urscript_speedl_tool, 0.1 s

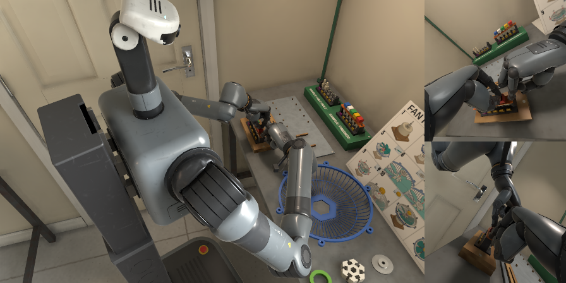R 144 841 830, -33 69 64, -23 -72 66, 0, tips 23 44 81, 24 50 125, 6 44 75, -13 40 67. L 127 813 859, 4 100 1, -83 4 -55, 0, tips 17 -41 121, 24 -50 122, 6 -45 64, -14 -43 57. Base. Camera 897, -5 72 69, 100 7 0

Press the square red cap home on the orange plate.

speedl(in_tool([0.000, 0.000, 0.000, 0.00, 0.00, 0.00]), a=5) # right
rq_move(255) # right
set_thumb([0.000, 0.000, 0.000]) # right
set_index([0.000, 0.000, 0.000]) # right
set_middle([0.000, 0.000, 0.000]) # right
set_ring([0.000, 0.000, 0.000]) # right
speedl(in_tool([0.000, 0.000, 0.000, 0.00, 0.00, 0.00]), a=5) # left
rq_move(255) # left
set_thumb([0.000, -0.009, 0.000]) # left
set_index([0.000, 0.009, 0.002]) # left
set_middle([0.000, 0.000, 0.000]) # left
set_ring([0.000, 0.000, 0.000]) # left
set_base([0.000, 0.000, 0.00])
